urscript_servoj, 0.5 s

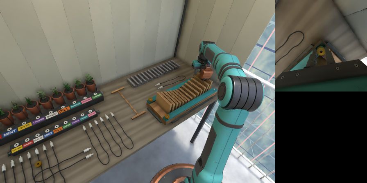R joints 31 13 94 0 73 166, 677 -366 67, 0 0 -100, -30 -96 0, 25. Base. Camera -26 397 805, 66 -27 -70, -36 -93 3
servoj([0.5363, 0.2254, 1.6445, -0.0003, 1.2656, 2.9051])
rq_move(196)
set_base([0.000, 0.000, 0.0000])

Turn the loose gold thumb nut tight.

servoj([0.5377, 0.2267, 1.6432, 0.0033, 1.2695, 2.0551])
rq_move(162)
